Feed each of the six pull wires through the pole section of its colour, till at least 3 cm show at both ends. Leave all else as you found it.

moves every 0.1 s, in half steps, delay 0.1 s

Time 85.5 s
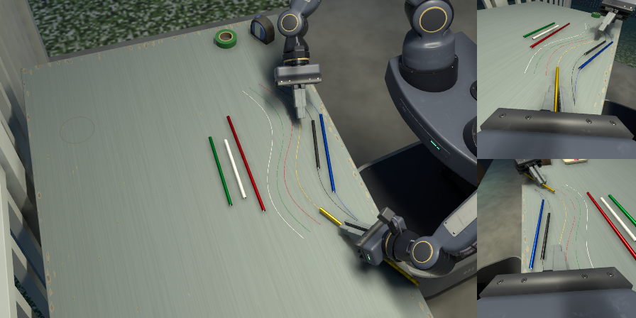C554 R536791498508560421401498488000e568702588 L556795421439552560570500571008e640710414

R497522545
R499516524
R501508510500500500500
hold
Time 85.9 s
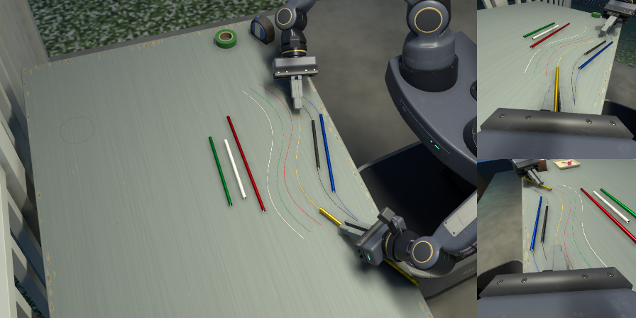C554 R535794507507555417400500492000e568705595 L555795421439552560570500571008e640710414

hold
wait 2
R502498498
L504500500
hold
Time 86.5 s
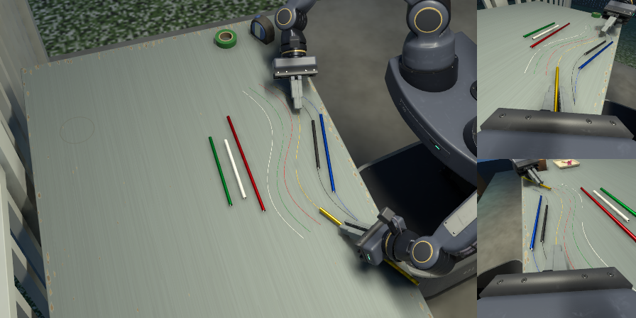C554 R535794507507555417400500492000e568705595 L555795421439552560570500571008e640710414

hold
hold
R500506500
R498514500
R498516500
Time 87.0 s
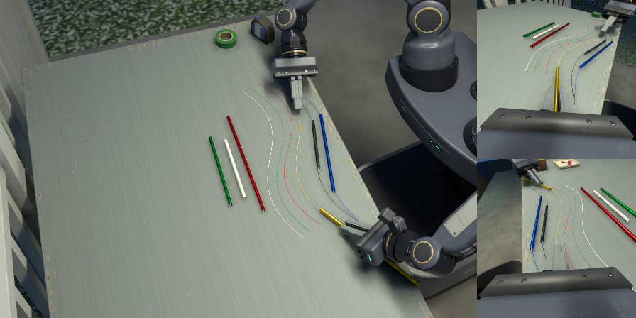C554 R535794507507555417400500492000e568705595 L556796421439552560570500571008e640710414

R500510502 L496498504
R500504502 L482494522496502496500
L465490544493508493500
L452488562491522493500
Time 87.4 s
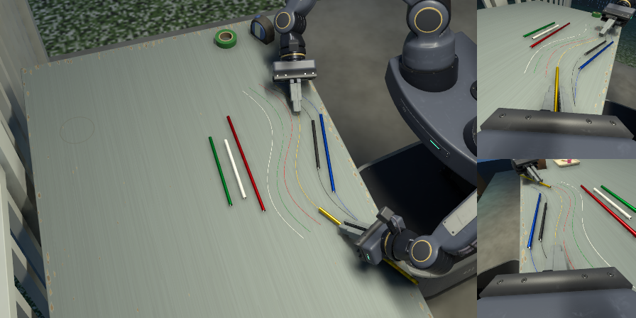C554 R534797506507555417400500492000e566707595 L554795422440553560570500571008e639709415

L449492564493532495500
L456494553496536498500
L462496542500540500500
L469498532500540500500
